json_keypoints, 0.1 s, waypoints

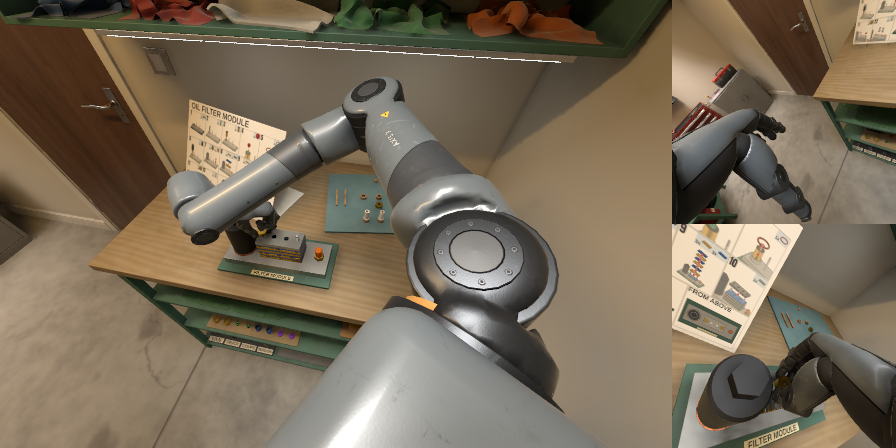R 539 -247 119, 0 0 -100, -8 -100 0, 15, tips 17 31 123, 25 61 123, 6 64 124, -13 40 60. L 543 272 253, 0 0 -100, -100 0 0, 96, tips 17 13 122, 29 -106 123, 6 -107 125, -18 -107 121. Base. Head -48 48. Camera 104 -58 622, 45 -50 -74, -74 -67 0
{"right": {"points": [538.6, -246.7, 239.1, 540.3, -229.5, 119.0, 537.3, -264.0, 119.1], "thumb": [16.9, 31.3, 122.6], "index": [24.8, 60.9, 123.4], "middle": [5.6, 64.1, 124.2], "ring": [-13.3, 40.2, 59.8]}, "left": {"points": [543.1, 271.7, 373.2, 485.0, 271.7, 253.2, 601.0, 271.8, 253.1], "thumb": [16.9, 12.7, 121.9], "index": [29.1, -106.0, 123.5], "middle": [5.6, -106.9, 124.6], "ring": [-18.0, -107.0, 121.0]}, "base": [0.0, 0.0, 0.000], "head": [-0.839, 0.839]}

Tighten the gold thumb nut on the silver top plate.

{"right": {"points": [537.0, -246.5, 239.0, 538.3, -236.9, 118.9, 535.8, -256.7, 119.0], "thumb": [18.6, 45.0, 118.7], "index": [24.8, 56.4, 121.8], "middle": [5.6, 55.1, 120.6], "ring": [-13.2, 40.2, 58.7]}, "left": {"points": [542.3, 272.3, 374.3, 484.2, 272.2, 254.4, 600.2, 272.2, 254.3]}, "head": [-0.832, 0.839]}
